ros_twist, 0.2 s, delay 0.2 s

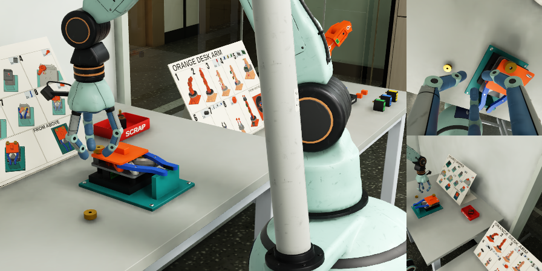R 396 111 963, 1 -1 -100, -9 -100 1, 34, tips 0 -25 146, 22 12 146, -21 12 147. Base. Camera -450 970 1443, 52 -78 -35, -83 -56 1

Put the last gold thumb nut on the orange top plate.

twist: {linear: {x: -0.081, y: 0.108, z: -0.071}, angular: {x: -0.01, y: 0.00, z: 1.94}}
gripper: {position: 0.033}
thumb: {thumb_x: 0.000, thumb_y: 0.000, thumb_z: 0.000}
index: {index_x: 0.000, index_y: 0.000, index_z: 0.000}
middle: {middle_x: 0.000, middle_y: 0.000, middle_z: 0.000}
cmd_vel: {linear: {x: 0.000, y: 0.000}, angular: {z: 0.00}}
